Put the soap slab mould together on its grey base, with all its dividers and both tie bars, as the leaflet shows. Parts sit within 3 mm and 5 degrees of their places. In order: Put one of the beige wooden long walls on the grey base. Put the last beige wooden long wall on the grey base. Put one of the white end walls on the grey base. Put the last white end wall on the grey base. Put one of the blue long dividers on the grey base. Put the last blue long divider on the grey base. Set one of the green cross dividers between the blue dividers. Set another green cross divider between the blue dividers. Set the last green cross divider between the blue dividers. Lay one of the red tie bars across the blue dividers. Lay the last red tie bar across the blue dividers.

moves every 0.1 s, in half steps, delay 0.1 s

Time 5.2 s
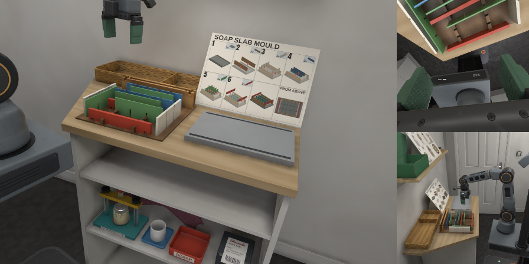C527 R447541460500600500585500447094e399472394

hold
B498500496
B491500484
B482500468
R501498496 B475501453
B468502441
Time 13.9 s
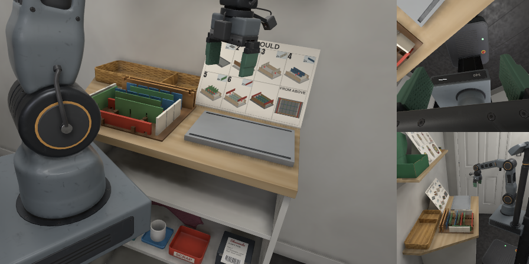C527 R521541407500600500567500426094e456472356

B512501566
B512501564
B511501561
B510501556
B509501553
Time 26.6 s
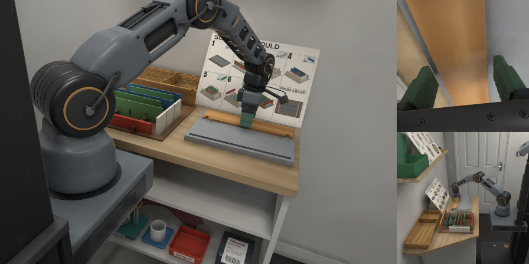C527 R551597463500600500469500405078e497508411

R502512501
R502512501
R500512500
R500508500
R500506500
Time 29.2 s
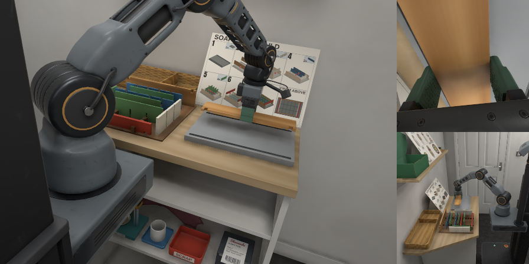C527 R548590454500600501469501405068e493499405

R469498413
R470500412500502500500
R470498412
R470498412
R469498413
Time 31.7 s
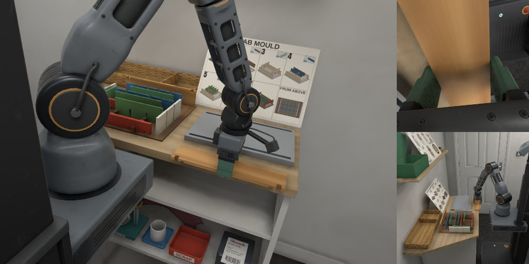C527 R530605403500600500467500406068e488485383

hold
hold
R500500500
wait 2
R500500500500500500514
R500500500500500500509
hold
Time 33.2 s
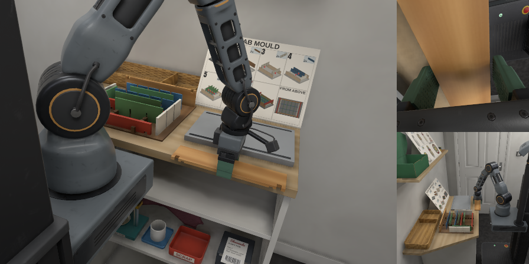C527 R530605403500600500467500406077e488485383

R500430497
R499408494500500500460
R494400478500500500460
R487406461503500500460
R482430447512500497500
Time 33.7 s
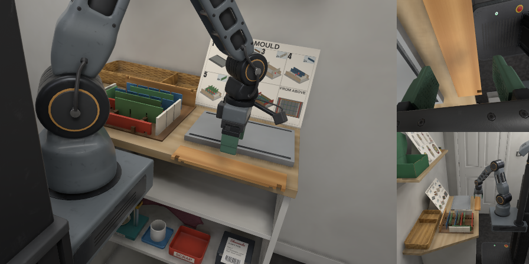C527 R529584399500600501467501406076e475477376

R479458443525500493460
R485482457535500489465
R492496474542500486500
R495502486546500484500
R497502493546500484500
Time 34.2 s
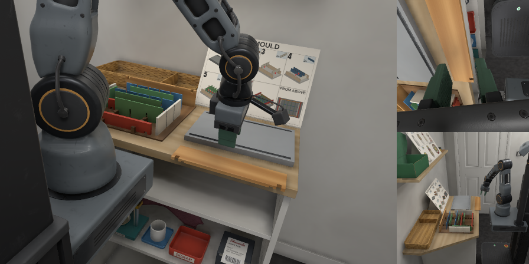C527 R525576389509595530468531411031e458472366

R498502496546500484500
R500504497546500484500
R501504498547500482500
R501502498547500482500
R501502498545500483500
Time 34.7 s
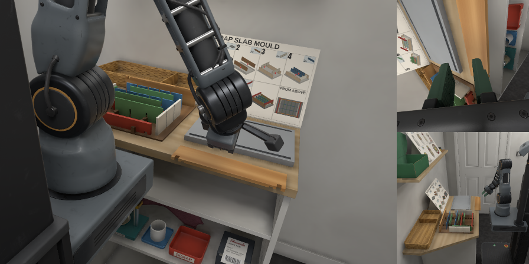C527 R525577388522571567476571434028e463473363

R501504498545500483500
R500508497546500484500
R499510494546500484500
R499514494547500482500
R498522496545500483500
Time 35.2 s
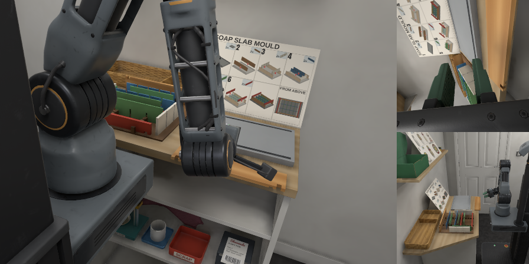C527 R525578387530532590488595470028e482480353

R500542497543500485500
R499564494538500488500
R498586496525500493500
R497596500
R498578503
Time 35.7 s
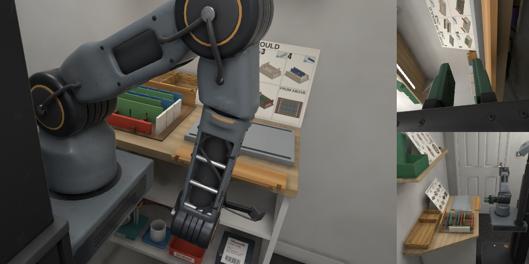C527 R525595386532499595499600501028e509507338

R499552502
R500526500
R500508500
hold
hold
R505500511
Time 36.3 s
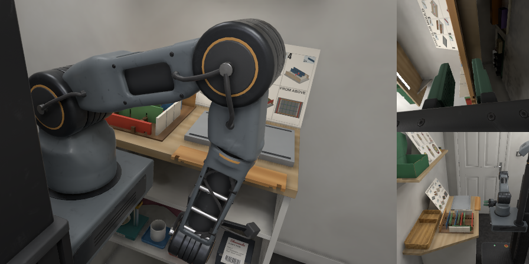C527 R525604386532499595499600501028e515520335

R510500524
R511500535
R513500537501500498500
R513500534
R510500530
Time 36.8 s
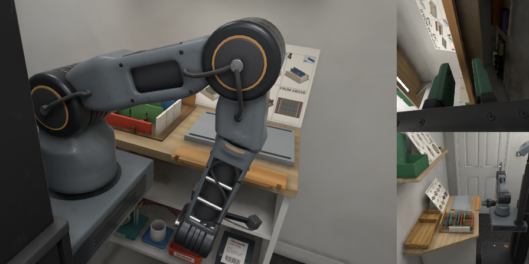C527 R527604392532499595499600501028e518520343

R508500526
R508500523
R505500514
hold
hold
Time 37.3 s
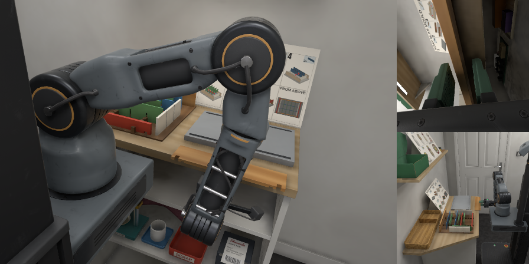C527 R529604399532499595499600501028e520520350

R498500499500500500472
hold
hold
hold
hold
hold
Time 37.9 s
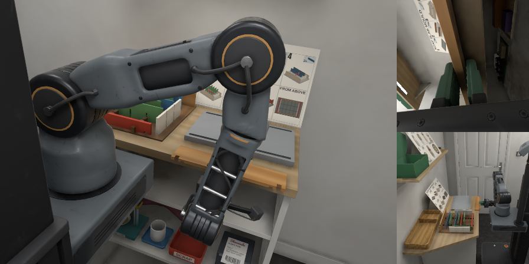C527 R529604399532499595500600501010e520520350

hold
hold
R502482501
R502462501
R500438500
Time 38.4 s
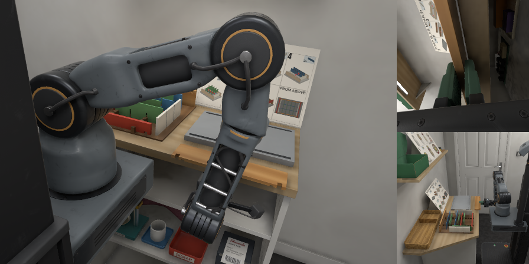C527 R529602399532499595499600501009e520519350

R500420500497500500500
R503420510486500505500
R505428521474500508500
R507446527465500511500
R509464529458498514500
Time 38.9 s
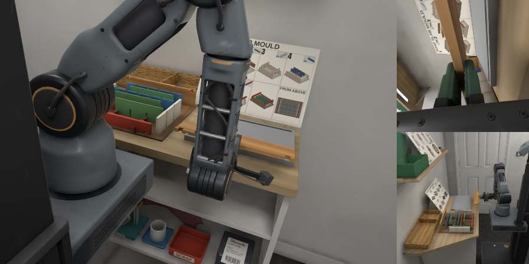C527 R530583402532514594495599487009e504495356

R510478530454498516500
R510486530454500516500
R510490530454500516500
R510494527455500514500
R510494527455500514500
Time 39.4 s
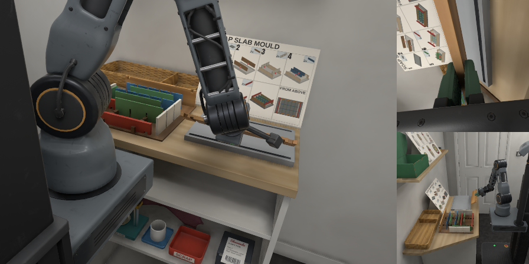C527 R533578410526557578481582447009e479478367

R510492527454500516500
R510492530457500515500
R511492533457500515500
R513492537457500515500
R516492539455502514500
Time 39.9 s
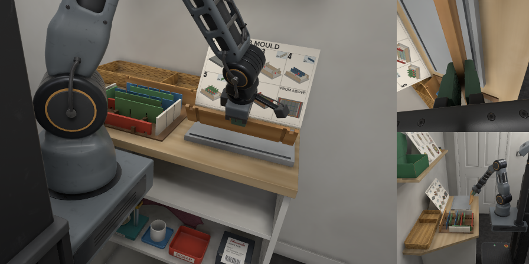C527 R535577418515586548472550418009e470475372

R519492549455502514500
R523492561455500514500
R528494577461500509500
R531494590472500504500
R533496598
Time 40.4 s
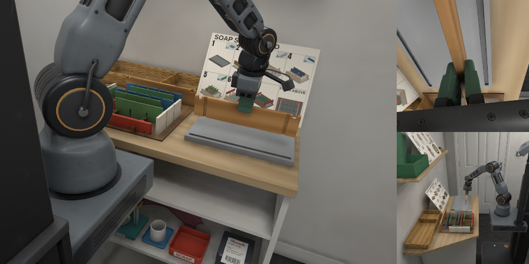C527 R542575435505599511468512406009e479480385

R535498605502498497500
R537502606509498494500
R535506602512498494500
R528520584512498494500
R521536562509498494500
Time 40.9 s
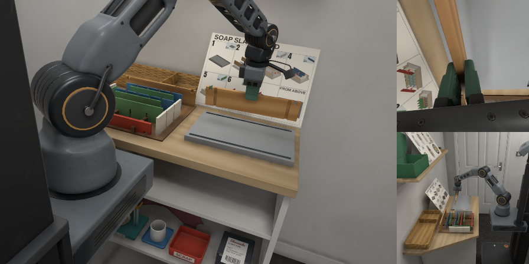C527 R551575463507599513470515406009e489493401

R511540535
R505534514
R502518501
R501506498
hold
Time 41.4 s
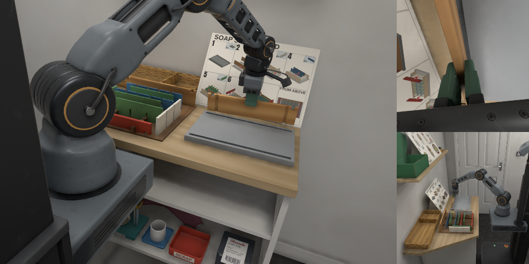C527 R553583469509598516471518406009e493500407

hold
hold
R500502500
R501506498
R501510498
R500510500
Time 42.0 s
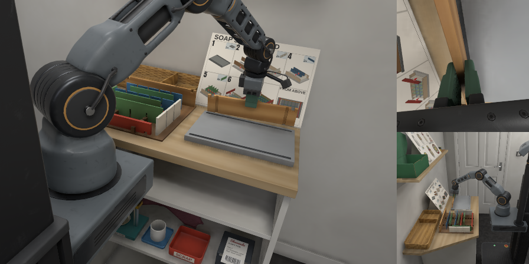C527 R553585469509598516471518406009e493501407

R500508500
R498506499
R500506497497500500500
R500504500493500503500
R498502503489500505500
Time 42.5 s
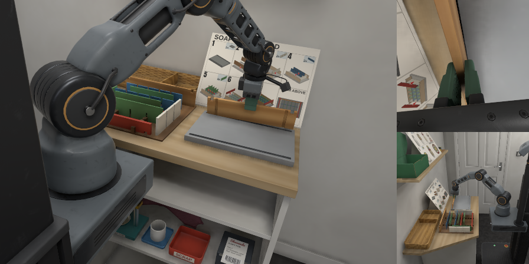C527 R553587469509599514471516406009e494502408

R496504505486500505500
R495504506486500505500
R498504506488500506500
R501506506488500506500
R501508506490500507500
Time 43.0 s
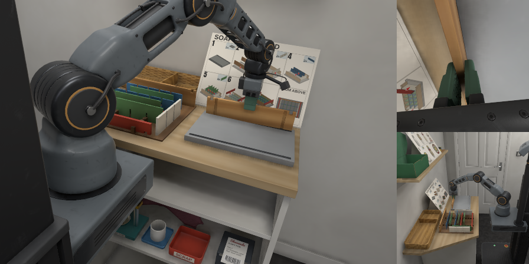C527 R553588470504600503470504405009e495507412

R502508504495500506500
R502506501
R501504498502500501500
R501504498502500501500
hold
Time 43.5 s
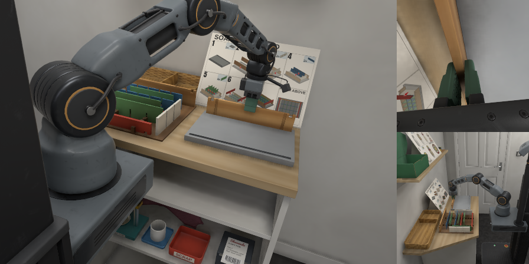C527 R553590471500600500470500405009e497512414

hold
R500500500500500500500
hold
hold
hold
R500500500500500500515
R500500500500500500511
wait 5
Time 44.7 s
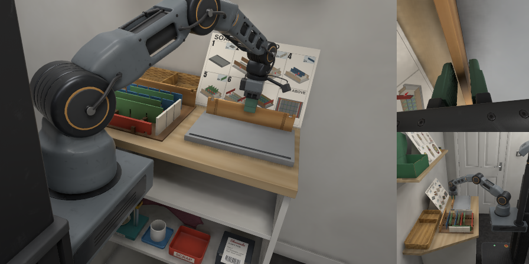C527 R553590471500600500470500405020e497512414

hold
R500486500
R499466502
R491438506
R476422512
R446434527
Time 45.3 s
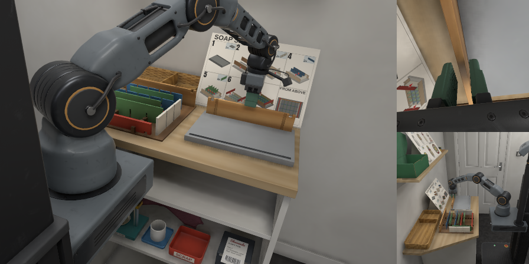C527 R553583471500600500470500405020e496509413

R415462542
R399486550
R395496552499502502500
R394498554
R394498554
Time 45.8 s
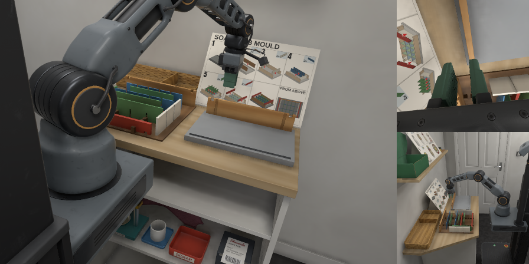C527 R531573482500600500469500405020e484501415

R395496552
R398496552
R397498554
R395500552
R395500552
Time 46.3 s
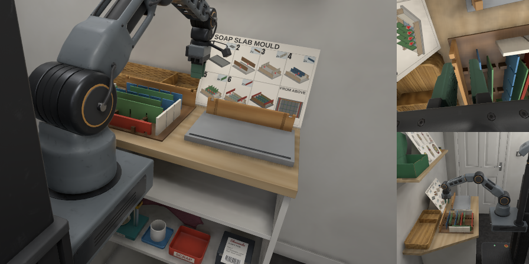C527 R505572495500600500469500405020e472500421

R398498552502502501500
R401498552
R410498546
R431498534
R459500519
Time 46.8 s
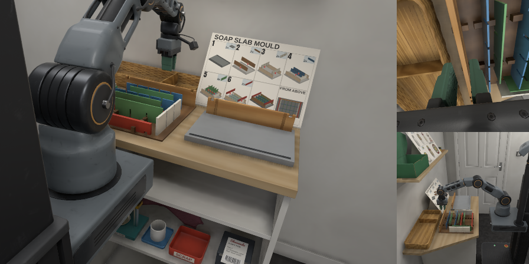C527 R478572509500600500468500405020e461505428

R481500509
hold
hold
hold
R500512500
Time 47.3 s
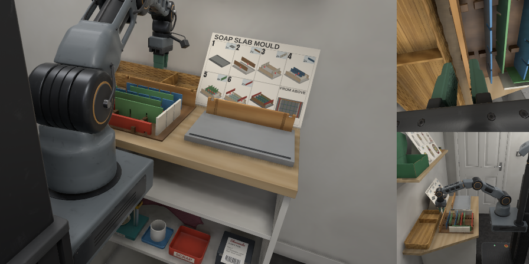C527 R470572513499600500468500405020e459507430

R500530500
R501550498
R501560498
R501562498
R502558501
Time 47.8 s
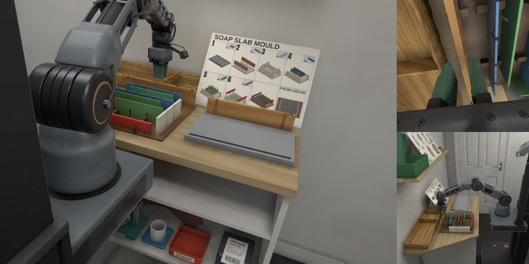C527 R470583512499600500468500405020e459509431

R500542500
R501530498
R500514500
hold
hold
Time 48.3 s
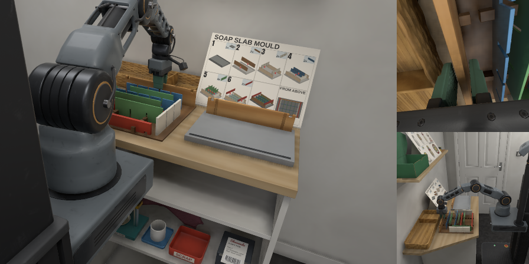C527 R470592512499600500468500405020e459513433

R500498500500500500480
hold
R500500500
hold
hold
hold
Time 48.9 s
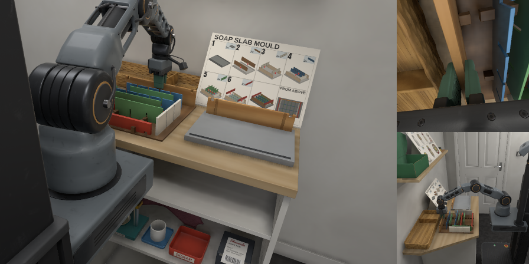C527 R470591513499600501468500405009e459513434

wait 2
R500484500
R500460500
R500424500
R503396500
R512388487
R526398467501500498500
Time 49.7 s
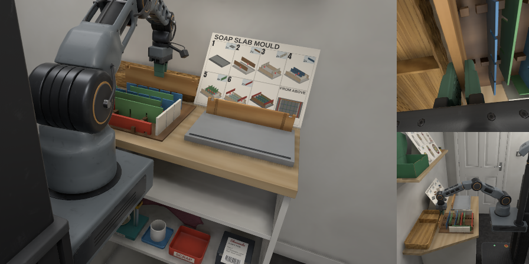C527 R470577512499600501468500405009e459508431

R547436438502500497500
R565470417504500498500
R575492404504500498500
R576498402505498496500
R576500402
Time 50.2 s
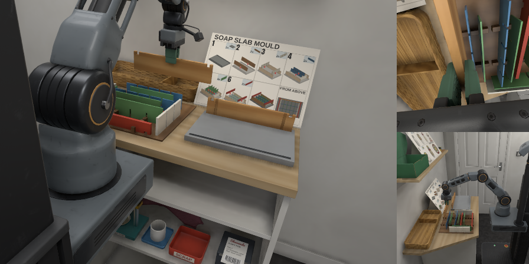C527 R484562495501600504468504405009e462491414

R579500402502500497500
R578500403504500495500
R575498404505500496500
R575498404504500498500
R576500405504500498500
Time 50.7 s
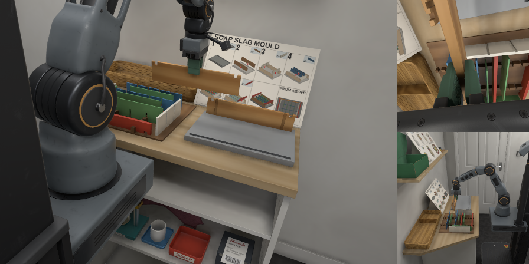C527 R504562469504600508469509405009e466480396

R575500404504500495500
R575500404504500495500
R575500404505500496500
R575502404
R569506412502498497500
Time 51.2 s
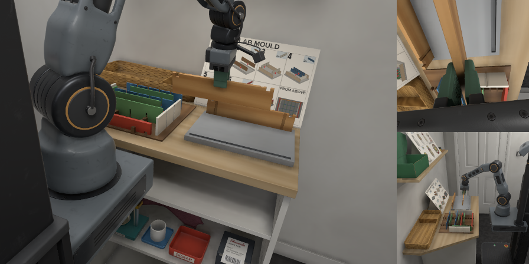C527 R524563443507599513470515406009e467476383

R560518425502498497500
R544540446502500497500
R530562465
R517574483
R505574494
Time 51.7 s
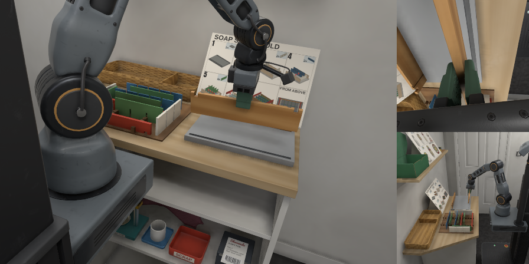C527 R538571425508598516471517406009e473477380

R500556500
R500536500
R500514500
hold
R500498500
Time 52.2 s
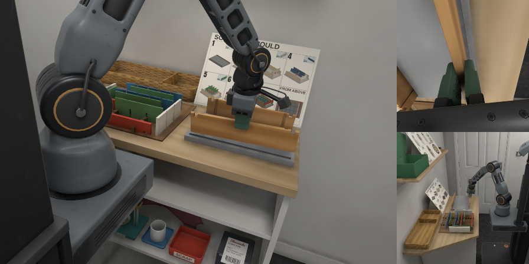C527 R539584424508598515471517406009e479480383

hold
hold
R500502500
R500506500
R499508502
R499510502
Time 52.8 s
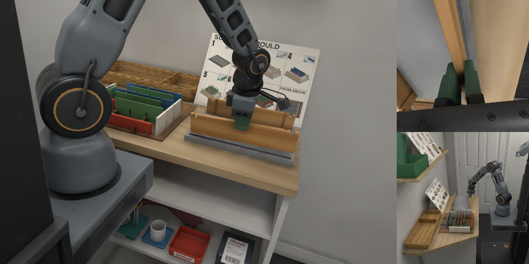C527 R539585424509598515471517406009e480480383

R500510500
R500508500
R500504497497500500500
R498504499493500503500
R498504503489500502500
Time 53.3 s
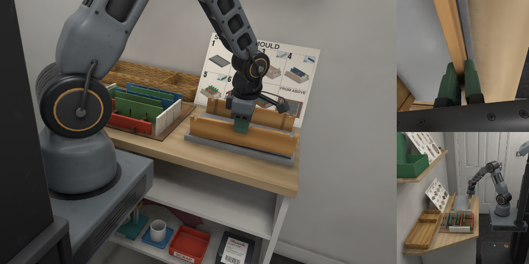C527 R539587424508599515471517406009e481481384

R496502505488500503500
R495504506486500505500
R500506507487500508500
R503506507489500509500
R502506504493500507500
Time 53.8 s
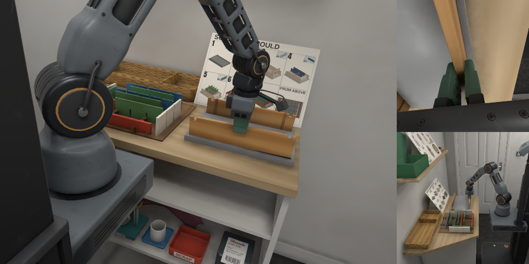C527 R539588426503600502470503405009e483483388

R502506501
R503506500500500503500
R503504500
hold
hold
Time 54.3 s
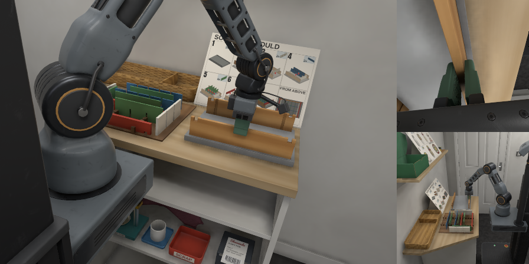C527 R539590426500600500470500405009e486485390

R500502500500500500515
R500502500500500500508
hold
hold
hold
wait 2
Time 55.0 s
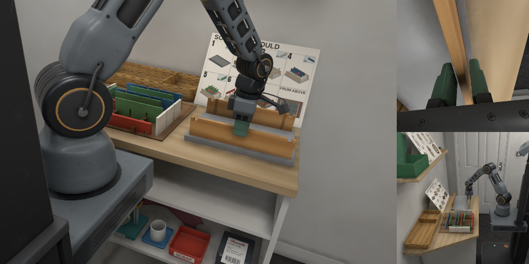C527 R539590426500600500470500405017e486485390

hold
R500482500
R499460502
R490434507500490500500
R474420516500478500500
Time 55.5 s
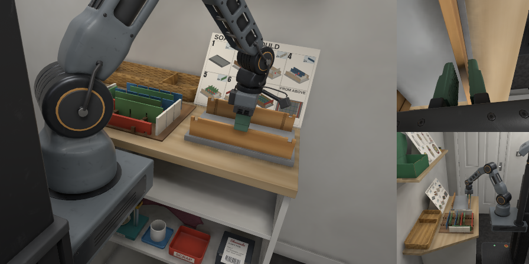C527 R539584426500600501471500404017e484484389

R453442530500462500500
R437476543499446502500
R429498550499438502500
R429502547500440500500
R427504546500440500500
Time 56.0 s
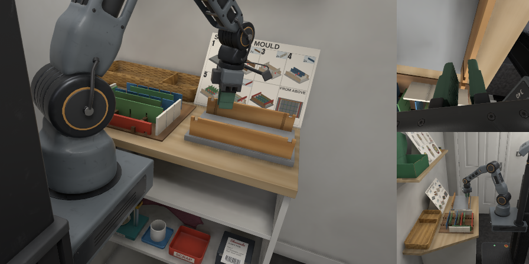C527 R524575436500600500514500401017e474479387

R428504549502438501500
R429504550502438501500
R428504549500438500500
R426504548500440500500
R426506548500438503500
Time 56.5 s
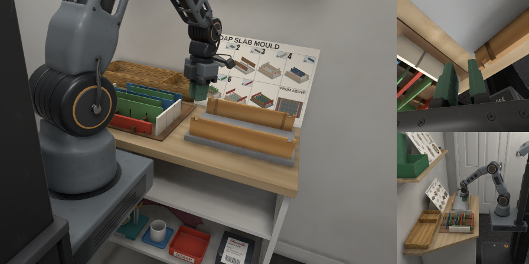C527 R505575449500600500566500425017e467478390

R429506547500440503500
R433504545500444500500
R448502534500458500500
R468502521502472501500
R486502512502486501500
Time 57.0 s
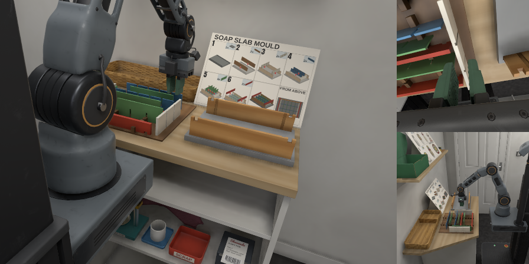C527 R488577460500600499593500464017e462479395

R496500505
R500498500500500500500
hold
R501502498
R500512500
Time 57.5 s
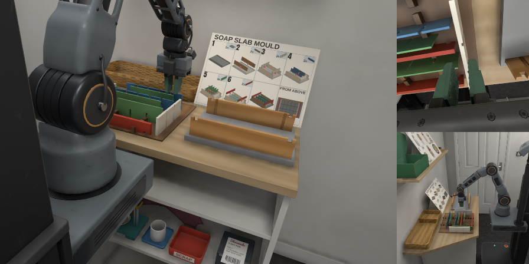C527 R487577460500600500595500468017e461479396

R500526500
R502542501
R502554501
R500554500
R498548499
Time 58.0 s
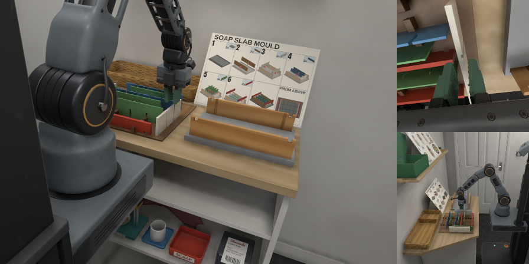C527 R487585461500600500595500468017e463481400

R498536499
R500524500
hold
R500502500
R500500500500500500483
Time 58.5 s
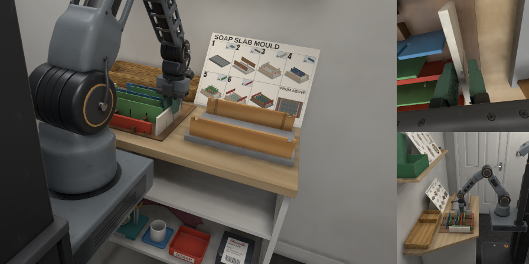C527 R487594461500600500595500468017e465484405

hold
hold
hold
hold
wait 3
R500486500
